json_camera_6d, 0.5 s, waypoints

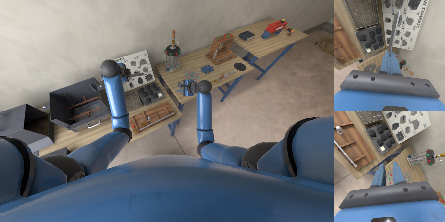R 87 -157 764, -46 -17 87, -2 -98 -20, 23. L -252 -225 700, -4 -19 98, -16 -97 -20, 3. Base. Camera 905, -1 -48 -88
{"right": {"position": [0.087, -0.157, 0.764], "rotation": [-0.890, 0.108, -0.443, -0.022, -0.980, -0.197], "gripper": 0.023}, "left": {"position": [-0.252, -0.225, 0.700], "rotation": [-0.987, 0.163, -0.007, -0.158, -0.967, -0.198], "gripper": 0.003}, "base": [0.000, 0.000, 0.000]}

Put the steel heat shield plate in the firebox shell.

{"right": {"position": [0.081, -0.158, 0.765], "rotation": [-0.893, 0.110, -0.437, -0.026, -0.981, -0.195], "gripper": 0.023}, "left": {"position": [-0.259, -0.225, 0.702], "rotation": [-0.985, 0.170, -0.006, -0.165, -0.965, -0.205], "gripper": 0.000}, "base": [0.049, 0.111, 0.122]}
